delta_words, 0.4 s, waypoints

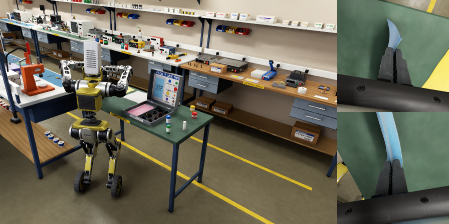R -600 893 2300, 0 100 1, 61 -1 79, 2. L -747 895 2413, 0 100 0, 61 0 79, 2. Base. Camera 1019, 2 44 90, 100 -5 0

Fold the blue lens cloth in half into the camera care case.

R right 56 up 25 near 46 tipaway 0 close 1 L right 64 up 26 near 36 tipaway 0 close 1 B500500500
